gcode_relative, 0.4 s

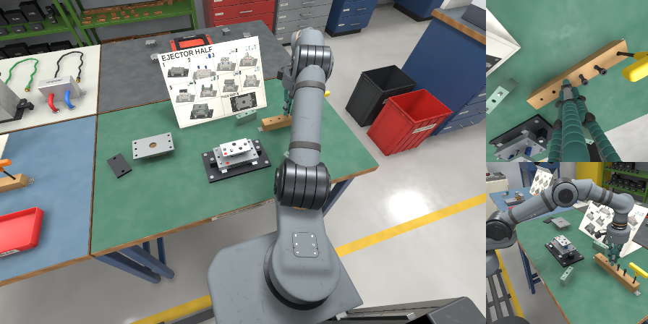R 649 -272 70, 1 0 -100, 17 -98 0, 16. Base. Camera 8 146 748, 54 -18 -82, -31 -95 0

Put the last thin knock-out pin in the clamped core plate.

G91 G1 X0.0 Y0.0 Z0.0 A0.0 B0.0 C0.0 S6.0
